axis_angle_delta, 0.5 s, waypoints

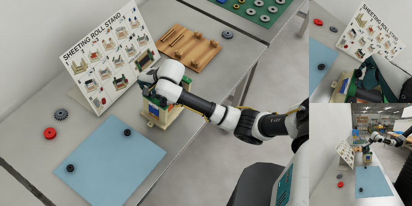R 521 -407 150, -1 -1 -100, 89 -45 -1, 17, tips 16 25 124, 15 69 125, 6 43 67, -10 40 59, -22 41 52. Base. Camera 246 351 1233, 18 -54 -82, -95 -31 0

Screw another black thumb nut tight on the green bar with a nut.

position: 0.0 0.0 0.0; rotation: 0.02 0.00 1.00 58.5; gripper: 0.9; thumb: 0.0 0.8 -0.1; index: 0.1 -0.6 -0.1; middle: 0.0 0.0 0.6; ring: 0.0 0.1 0.6; little: 0.1 -0.1 0.6
base: 0.0 0.0 0.0
